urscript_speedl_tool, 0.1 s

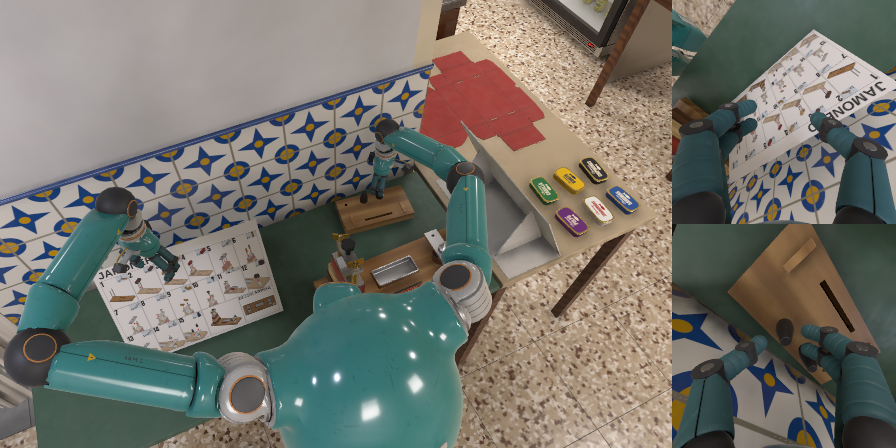R 133 1253 1024, -1 100 -2, -34 -2 -94, 37, tips 0 -28 145, 12 27 146, -12 27 146. L -422 994 576, 0 100 0, -95 0 32, 59, tips 0 39 145, 12 -38 147, -12 -38 147. Base. Camera 1336, -1 82 57, 100 1 0

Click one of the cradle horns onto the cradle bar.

speedl(in_tool([0.002, -0.011, 0.081, 0.00, 0.00, 0.00]), a=5) # right
rq_move(180) # right
set_thumb([0.000, 0.000, 0.000]) # right
set_index([0.000, 0.000, 0.000]) # right
set_middle([0.000, 0.000, 0.000]) # right
speedl(in_tool([0.000, 0.000, 0.000, 0.00, 0.00, 0.00]), a=5) # left
rq_move(135) # left
set_thumb([0.000, 0.000, 0.000]) # left
set_index([0.000, 0.000, 0.000]) # left
set_middle([0.000, 0.000, 0.000]) # left
set_base([0.000, 0.000, 0.00])
